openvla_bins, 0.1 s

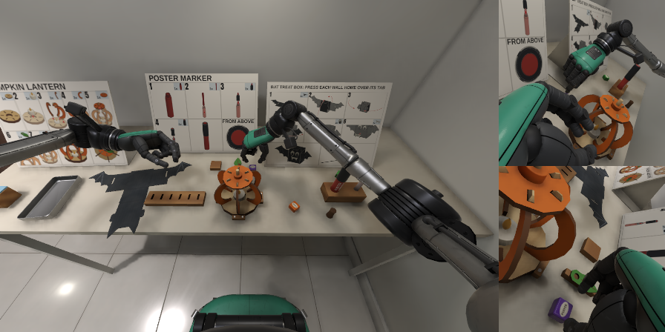R 15 -21 604, -3 63 78, -100 -3 -2, 20, tips 15 23 124, 15 71 125, 7 44 74, -10 41 66, -22 39 60. L -218 -16 453, 70 70 -9, -64 58 -51, 15, tips 15 -32 124, 24 -62 125, 7 -62 125, -10 -40 66, -22 -39 60. Base. Head 0 40. Camera 486, 0 -68 -74

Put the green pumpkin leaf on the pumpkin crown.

127 131 131 128 128 128 52 128 128 128 128 128 128 128 128 128 128 128 128 128 128 128 128 128 128 128 128 128 39 128 128 128 128 128 128 128 128 128 128 128 128 128 128 128 128 128 128 128 128
